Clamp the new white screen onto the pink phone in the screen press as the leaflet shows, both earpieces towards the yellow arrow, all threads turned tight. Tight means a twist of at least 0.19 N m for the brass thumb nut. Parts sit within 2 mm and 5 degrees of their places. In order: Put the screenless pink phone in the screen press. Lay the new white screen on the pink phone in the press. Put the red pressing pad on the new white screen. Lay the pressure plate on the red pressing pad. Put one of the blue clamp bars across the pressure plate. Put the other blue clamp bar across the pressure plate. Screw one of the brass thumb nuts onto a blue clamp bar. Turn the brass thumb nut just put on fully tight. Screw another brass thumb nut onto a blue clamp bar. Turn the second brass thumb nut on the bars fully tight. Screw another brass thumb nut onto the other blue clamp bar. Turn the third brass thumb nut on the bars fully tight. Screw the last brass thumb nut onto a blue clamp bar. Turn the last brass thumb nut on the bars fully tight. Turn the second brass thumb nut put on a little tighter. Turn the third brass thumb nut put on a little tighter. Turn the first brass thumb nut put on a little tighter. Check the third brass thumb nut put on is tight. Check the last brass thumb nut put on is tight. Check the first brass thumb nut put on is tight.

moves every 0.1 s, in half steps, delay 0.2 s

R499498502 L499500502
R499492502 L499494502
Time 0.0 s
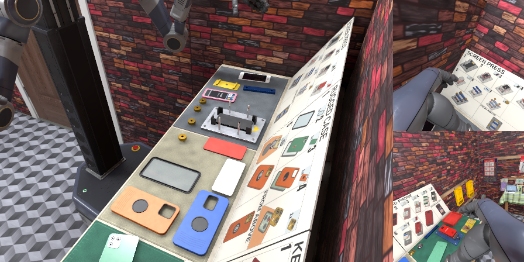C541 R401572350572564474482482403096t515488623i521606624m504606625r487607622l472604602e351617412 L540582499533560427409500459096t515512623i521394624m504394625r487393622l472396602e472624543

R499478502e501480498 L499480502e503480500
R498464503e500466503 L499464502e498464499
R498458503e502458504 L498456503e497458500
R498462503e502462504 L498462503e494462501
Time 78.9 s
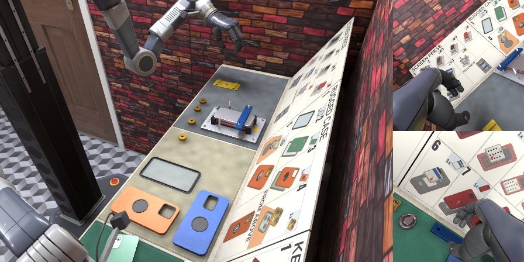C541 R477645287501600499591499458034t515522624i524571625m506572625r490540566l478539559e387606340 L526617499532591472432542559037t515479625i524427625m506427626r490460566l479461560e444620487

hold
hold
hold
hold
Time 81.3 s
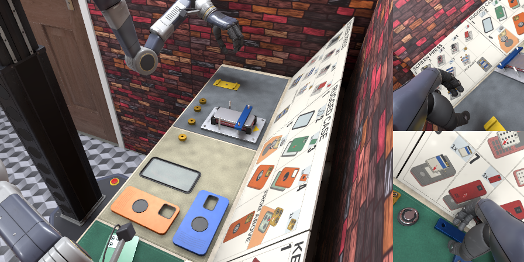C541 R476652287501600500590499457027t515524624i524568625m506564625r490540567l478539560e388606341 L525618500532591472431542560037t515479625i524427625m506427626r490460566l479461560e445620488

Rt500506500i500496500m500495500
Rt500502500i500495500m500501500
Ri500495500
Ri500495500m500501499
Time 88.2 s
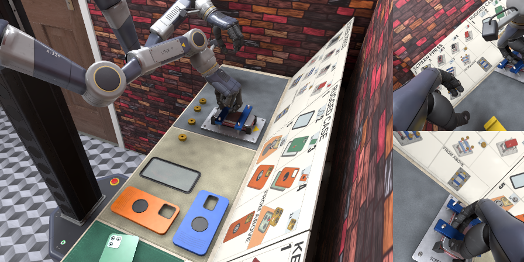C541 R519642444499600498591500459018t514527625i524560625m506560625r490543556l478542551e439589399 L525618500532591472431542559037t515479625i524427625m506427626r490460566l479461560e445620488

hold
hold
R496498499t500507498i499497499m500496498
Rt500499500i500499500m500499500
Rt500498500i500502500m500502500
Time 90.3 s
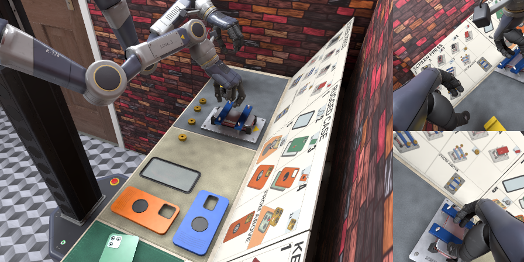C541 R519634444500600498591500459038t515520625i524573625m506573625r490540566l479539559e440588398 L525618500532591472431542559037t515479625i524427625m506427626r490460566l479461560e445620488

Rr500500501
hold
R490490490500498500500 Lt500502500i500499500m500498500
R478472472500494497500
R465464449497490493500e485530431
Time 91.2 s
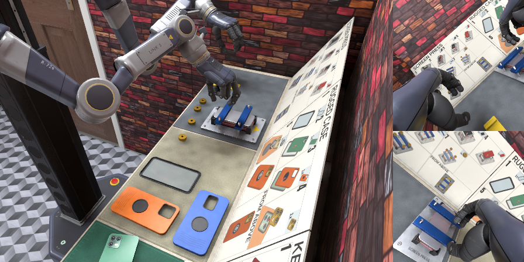C541 R511627432506600497594493466038t515520625i524573625m506573625r490540566l479539559e433598379 L525618500532591472431542559040t515481625i524426625m506425626r490460566l479461560e444620487

R431492410495470479500 L452512422506466509500
R433494414496470478500 L450512418508458510500
R439494423498470479500e340568495 L452508425506454509500
R444494429499472480500e332566556 L458506434503452507500
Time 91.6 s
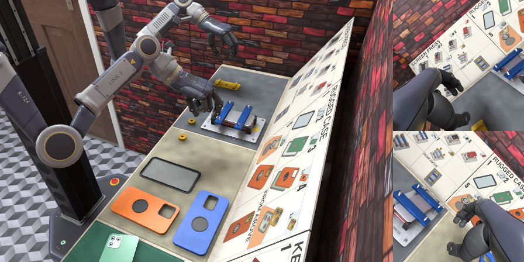C541 R497625412521598496597478486038t515520625i524573625m506573625r490540566l479539559e407612362 L517620486531594483418535545041t515481625i524425625m506425626r490460566l479461560e421624481

R453494435500476483500e350552603 L464506443500456503500
R458494439500480483500e386530635 L470504452497458500500
R459494440500480483500e424508644 L472504456494458501500
R455494432500480486500 L469506449493454503500
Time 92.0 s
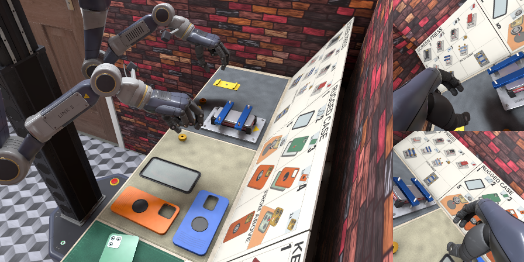C541 R487623399534594502594466503038t515520625i524573625m506573625r490540566l479539559e381622374 L509622474530595494407531520041t515481625i524425625m506425626r490460566l479461560e404622484

R448496424500480486500 L464506443491450506500
R442494418500482486500 L461510436490446515500
R439494416502482487500 L458514427488444524500
R446494423502484490500 L458524424491448530500
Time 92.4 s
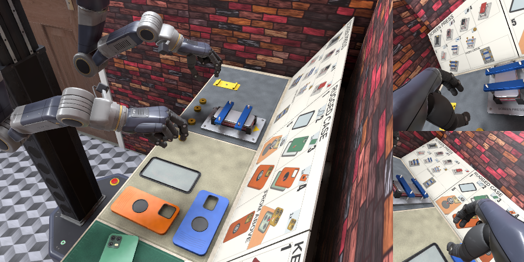C541 R477621382546588509587453517038t515520625i524573625m506573625r490540566l479539559e370622402 L501623461528596499406527481041t515481625i524425625m506425626r490460566l479461560e405622489

R458494439502488494500 L458534424495458535500
R472496463 L465552442498470530500
L479572468500480522500
L488576489499490512500
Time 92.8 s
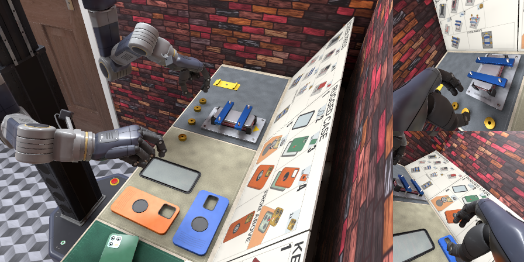C541 R467620367551585515581447524038t515520625i524573625m506573625r490540566l479539559e373622400 L492630444507600500415506448041t515481625i524425625m506425626r490460566l479461560e428623483

L494566501
L498542503
L499516502
R498500499 L500502500
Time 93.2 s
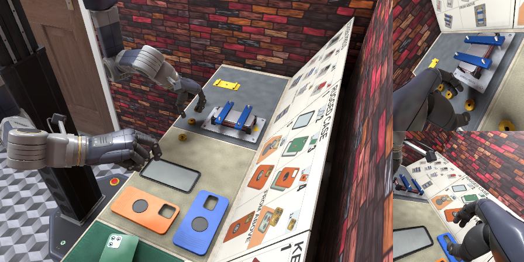C541 R466620366551585515581447525038t515520625i524573625m506573625r490540566l479539559e373623399 L489645442500600500418500443041t515481625i524425625m506425626r490460566l479461560e424624485

hold
hold
hold
hold
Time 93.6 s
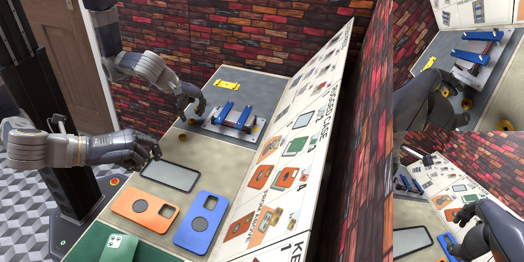C541 R466620366550585515581447525038t515520625i524573625m506573625r490540566l479539559e373623399 L489646441500600500418500443041t515481625i524425625m506425626r490460566l479461560e424624485

R500500503 L499498502
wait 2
L499500502
L499512502
L499524502
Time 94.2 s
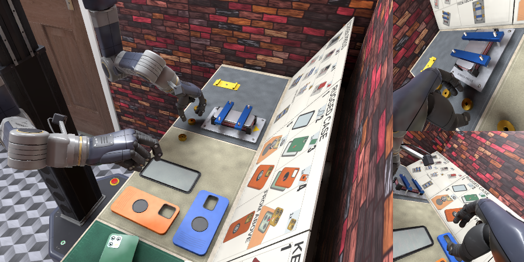C541 R466620366550585515581447525038t515520625i524573625m506573625r490540566l479539559e373623399 L490646441500600500418500443041t515481625i524425625m506425626r490460566l479461560e424624485

L499526502
L500520500
L499512502
hold
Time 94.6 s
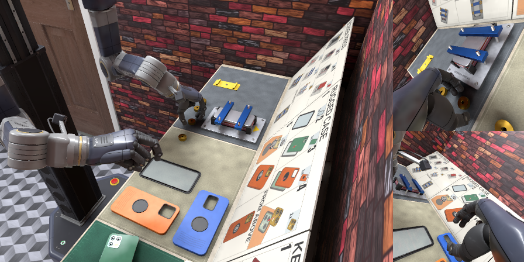C541 R466620366550585515581447525038t515520625i524573625m506573625r490540566l479539559e373623399 L490651442500600500418500443041t515481625i524425625m506425626r490460566l479461560e422624486

hold
L498498499
Lt500495500i500504500m500505500
Lt500494500i500505500m500506500
hold
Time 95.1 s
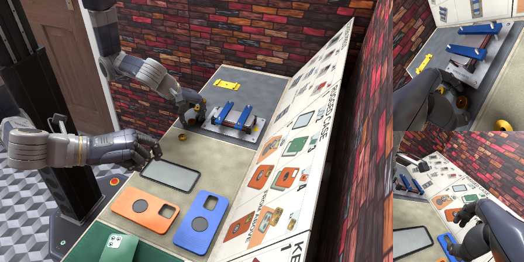C541 R466620366550585515581447525038t515520625i524573625m506573625r490540566l479539559e373623399 L490652441500600500418500443041t515481625i524425625m506425626r490460566l479461560e422624486

Lt500495500i500505500m500506500
Lt500496500i500505500m500506500
Lt500496500m500506500
Lt500495500i500505500m500506499
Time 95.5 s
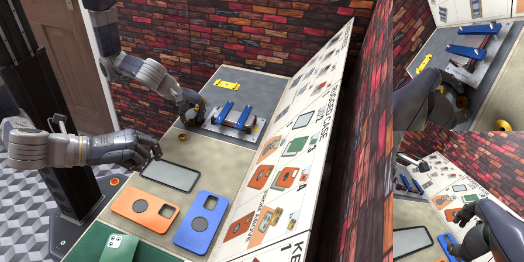C541 R466620366550585515581447525038t515520625i524573625m506573625r490540566l479539559e373623399 L490652441500600500418500443027t515475625i524432625m506433626r490460566l479461560e422624486

Lt500495500i500505500m500506500
Lt500500499i500505500m500501499
Lt500497499i500501500m500502499
Lt500492498i499502499m500504498r500500499l500500499
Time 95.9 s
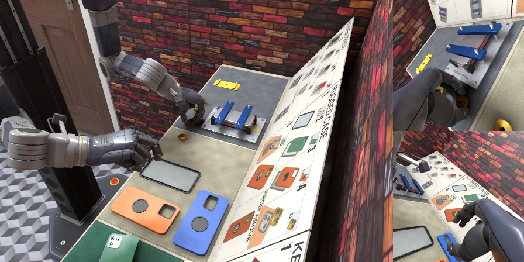C541 R466620366550585515581447525038t515520625i524573625m506573625r490540566l479539559e373623399 L490652441500600500418500443020t515472625i524437626m506438626r490460566l479461560e422624486

Lt501486497i499503499m500506498r500500497l501500497
L499498502t501488497m500505498
L499488502i499504499r500500497
L499476502m500506498r500500497l501500497
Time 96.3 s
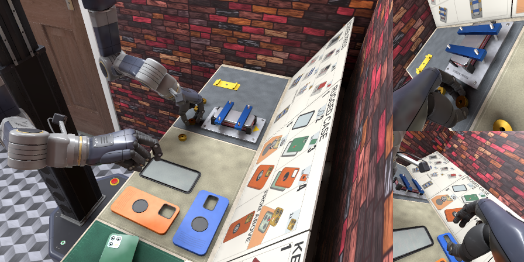C541 R466620366550585515581447525038t515520625i524573625m506573625r490540566l479539559e373623399 L490652441500600500418500443019t515471624i524437625m506438626r490460564l479461558e422624486

L499464502t500491498
L497462500r500500497
L497474500r500500497l500500498
hold
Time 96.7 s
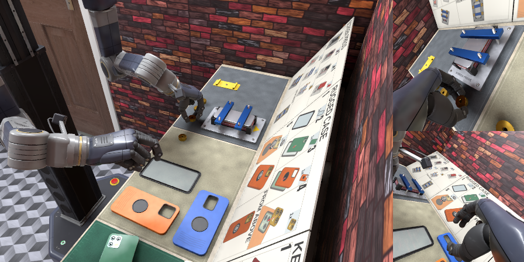C541 R466620366550585515581447525038t515520625i524573625m506573625r490540566l479539559e373623399 L490647442500600500418500443019t515471624i524437626m506437626r490460561l479461555e423624485

hold
Lr499499498l500499498
L500494500
L500470500
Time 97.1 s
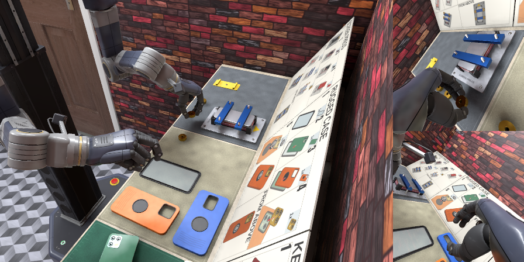C541 R466620366550585515581447525038t515520625i524573625m506573625r490540566l479539559e373623399 L490644442500600500418500443019t515471624i524437626m506438626r490460558l479461553e424624485

L503442502
L525434510r500498499l500499499
L552440519500502500500e560490484
L578462528502504501500
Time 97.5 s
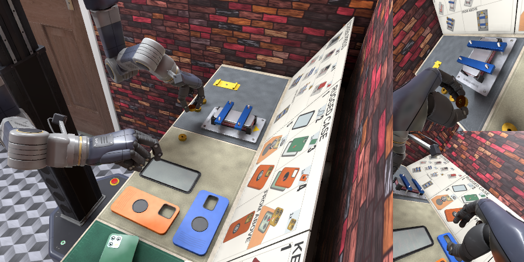C541 R466620366550585515581447525038t515520625i524573625m506573625r490540566l479539559e373623399 L492634442500600500418500443019t515471625i524437626m506438626r490459557l479460552e431623482

L595486532500506500500
L599502533500506500500t500489497i499505498l500499500
L594510534500504500500t500487497i499506498m499507497
L566524524498504499500t501486496
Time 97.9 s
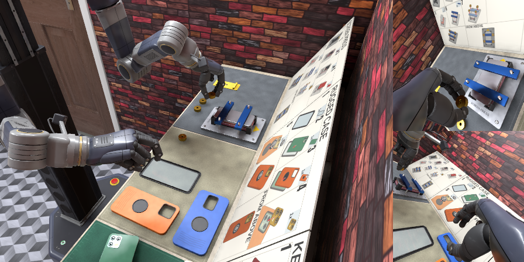C541 R466620366550585515581447525038t515520625i524573625m506573625r490540566l479539559e373622399 L509629448500600500416500446019t515471625i524437626m506438626r490457556l478459551e440621480

L537532514
L514524505
Lt501489497
Lt500490498i500504499m500506498
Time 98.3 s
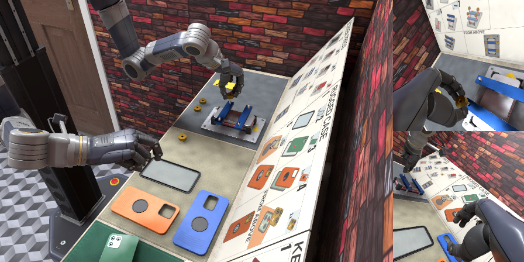C541 R466620366550585515581447525038t515520625i524573625m506573625r490540566l479539559e373622399 L522635452499600500415499448018t515470624i524437625m505438626r490457556l478458551e444620481

Lt500491498
hold
hold
L497506500
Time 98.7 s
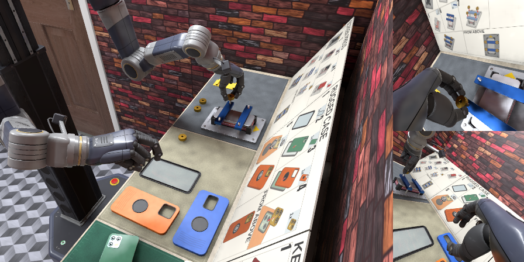C541 R466620366550585515581447525038t515520625i524573625m506573625r490540566l479539559e373622399 L522635452500600500415500448018t515471625i524437625m505438626r490457556l478458551e444620481

L497512500
L499516502
L499514502
L497508500
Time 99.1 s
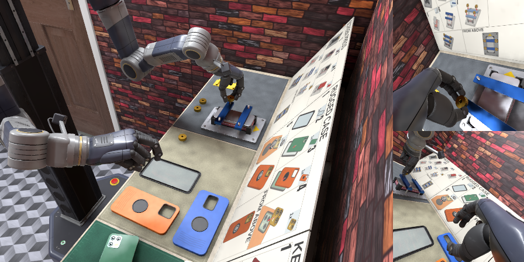C541 R466620366550585515581447525038t515520625i524573625m506573625r490540566l479539559e373622399 L522638452500600500415500448018t515471625i524437625m505438626r490457556l478458551e443620481

hold
Lt500489497i499504499
Lt500487496i499505498m500506497
L499500502500508500500t500486496i499506498m500507497
L499500502500546500500
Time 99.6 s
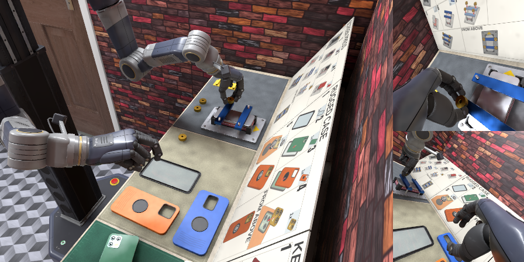C541 R466620366550585515581447525038t515520625i524573625m506573625r490540566l479539559e373622399 L522638452500600500415500448018t515471625i524437625m505438626r490457556l478458551e442621481

L497500500500586500500
L496500502500602500500
L496500502500604500500
L497500500500606500500
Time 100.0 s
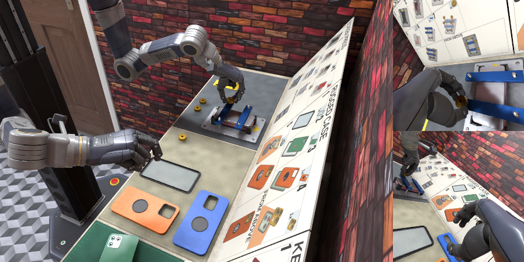C541 R466620366550585516581447525038t515520625i524573625m506573625r490540566l479539559e373622399 L522638452499600500401499488018t515470624i524437625m505438625r490457556l478458551e436622484

L497500500498608499500
L496500502498608499500
L496500502498610499500e568482528
L496500502499610502500
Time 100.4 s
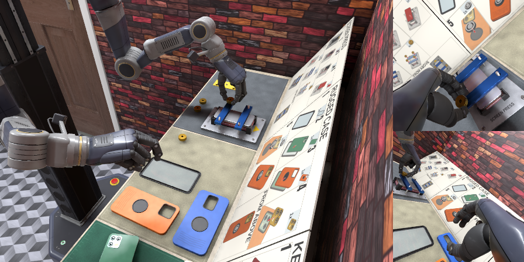C541 R466620366550585515581447525038t515520625i524573625m506573625r490540566l479539559e373622399 L522638452500600501429500570018t515470624i524437625m505438625r490457556l478458551e439621488

L496500502499610502500
L496500502500610500500
L496498502500610500500
L496498502500610503500
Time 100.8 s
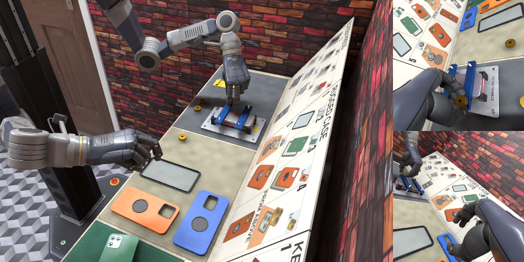C541 R466620366550585515581447525038t515520625i524573625m506573625r490540566l479539559e373623399 L522639452501600500503500600018t515470624i524437625m505438626r490457556l478458551e457614493

L498498503500608503500
L498498503502602501500
L497498500500596500500e569428495
L496498502500570500500e553436508
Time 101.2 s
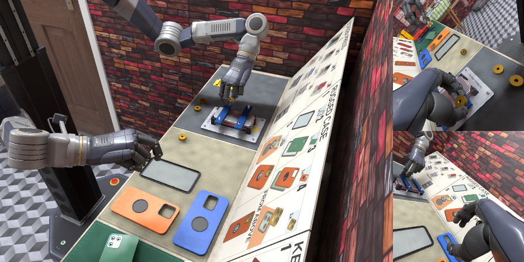C541 R466620366550585515581447525038t515520625i524573625m506573625r490540566l479539559e373623399 L522638452500600500574500567018t515470624i524437625m505438626r490457556l478458551e475601492

L497498505502532501500
L498498503
hold
hold
